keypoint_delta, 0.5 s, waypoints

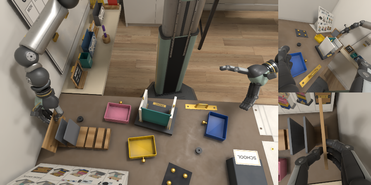R -419 745 310, -9 94 -34, -99 -6 9, 2, tips 0 -10 144, 23 10 147, 0 10 146, -23 10 146. L 365 638 387, -87 35 -35, -49 -48 73, 126, tips 0 94 132, 23 -93 134, 0 -93 134, -23 -93 134. Base. Camera 1661, -3 86 51, 100 3 0

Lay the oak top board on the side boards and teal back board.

R493408507499469445509465435t500524486i500487494m500487494r500488495 L500500500501500501501500501t500500500i500500500m500500500r500500500 B500500500
